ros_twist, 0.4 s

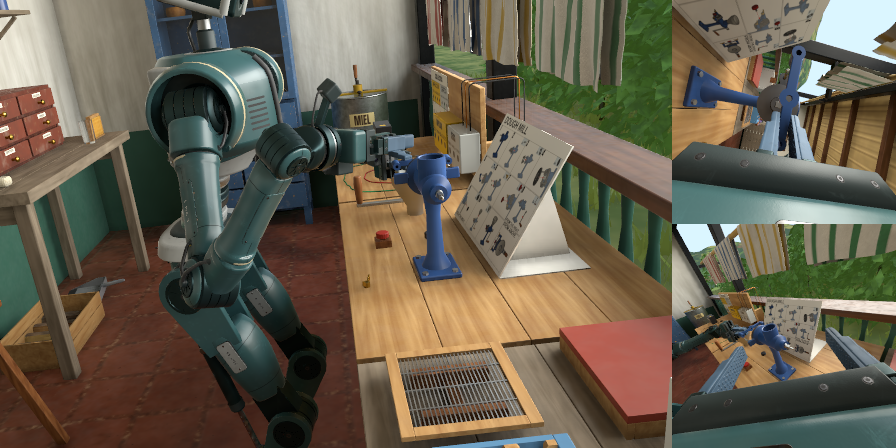R 380 -324 356, 60 79 -14, 80 -60 1, 110. L 428 110 206, 53 -85 0, 0 0 100, 13. Base. Camera 418 -1310 560, -11 94 -33, 99 8 -11

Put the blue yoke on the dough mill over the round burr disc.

right_twist: {linear: {x: 0.000, y: 0.000, z: 0.000}, angular: {x: 0.00, y: 0.00, z: 0.00}}
right_gripper: {position: 0.110}
left_twist: {linear: {x: 0.002, y: -0.007, z: -0.002}, angular: {x: 0.00, y: 0.00, z: 0.00}}
left_gripper: {position: 0.006}
cmd_vel: {linear: {x: 0.000, y: 0.000}, angular: {z: 0.000}}
